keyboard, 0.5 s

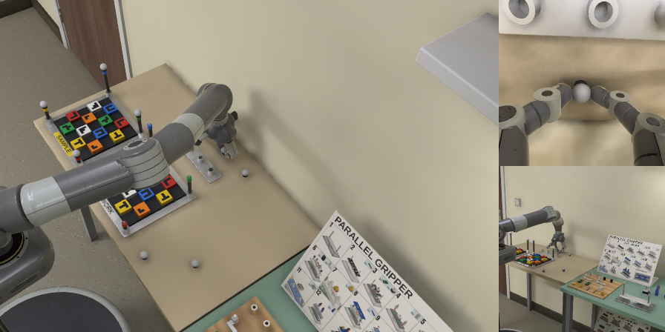R -9 1449 1182, 11 98 14, -60 -5 80, 19, tips 0 -23 176, 30 121 160, 0 19 178, -30 122 159. Base. Camera 1476, 4 79 61, 100 -5 0

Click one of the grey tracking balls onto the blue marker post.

> a2 r16 x15 index 0 -2 2 ring 0 -4 3
